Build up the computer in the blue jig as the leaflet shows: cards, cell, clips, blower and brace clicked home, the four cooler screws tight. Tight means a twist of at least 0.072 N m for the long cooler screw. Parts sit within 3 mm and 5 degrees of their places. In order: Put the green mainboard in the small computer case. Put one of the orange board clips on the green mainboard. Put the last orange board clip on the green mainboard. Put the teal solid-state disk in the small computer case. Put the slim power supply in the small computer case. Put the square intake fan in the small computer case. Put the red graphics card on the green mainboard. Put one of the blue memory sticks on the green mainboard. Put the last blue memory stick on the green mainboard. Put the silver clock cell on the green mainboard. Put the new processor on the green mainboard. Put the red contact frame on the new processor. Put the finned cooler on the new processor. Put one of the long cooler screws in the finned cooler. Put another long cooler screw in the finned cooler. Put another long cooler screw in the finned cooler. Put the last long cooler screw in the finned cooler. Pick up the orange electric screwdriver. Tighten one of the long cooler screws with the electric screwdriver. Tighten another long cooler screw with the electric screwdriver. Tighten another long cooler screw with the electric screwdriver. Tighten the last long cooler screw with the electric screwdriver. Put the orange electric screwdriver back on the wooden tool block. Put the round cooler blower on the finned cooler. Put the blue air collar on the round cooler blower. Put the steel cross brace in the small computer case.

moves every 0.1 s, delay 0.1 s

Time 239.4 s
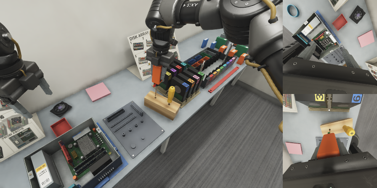C547 R522603379500600500582500443042e557519328 L419585322500600500519500598087e372501284 E497547

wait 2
R501502500
R501505501500501500500
R501508501
R501509500
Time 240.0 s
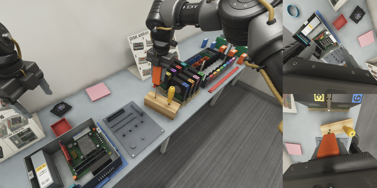C547 R522606379500600500582500442042e557521328 L419585322500600500519500598087e372501284 E497547

R501508500
R500505500
R500502500
R500500499
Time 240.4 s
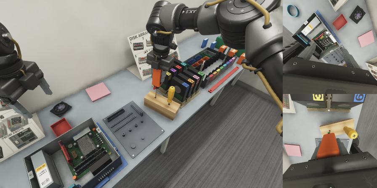C547 R522609379500600500582500443042e557522329 L419585322500600500519500598087e372501284 E497547

hold
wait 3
R500501500
R500505500
R500510499
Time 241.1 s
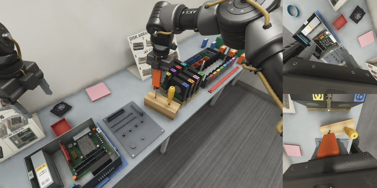C547 R522609379500600500582500442042e557523329 L419585322500600500519500598087e372501284 E497547

R500514499
R500516500
R501516500
R500516499
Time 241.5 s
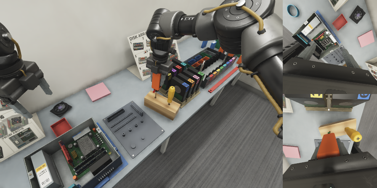C547 R522616379500600500582500443042e557528330 L419585322500600500519500598087e372501284 E497547

R500515499
R500511499
R501507500
R501502500
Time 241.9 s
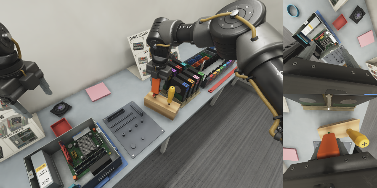C547 R522622379499600500582500443042e557531331 L419585322500600500519500598087e372501284 E497547

R500500499500500499500
hold
hold
R501500500499500500514
